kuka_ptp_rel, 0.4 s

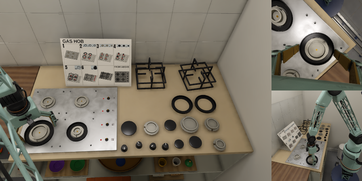R joints -29 32 131 0 17 -6, 522 272 13, 0 0 -100, -57 82 0, 157. Torso joints 101. Camera 30 -202 1005, 61 -4 -79, -3 -100 3

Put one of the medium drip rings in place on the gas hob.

PTP_REL {A1 2.53, A2 -3.55, A3 -0.12, A4 0.03, A5 3.67, A6 -2.56}
GRIP(164.6)
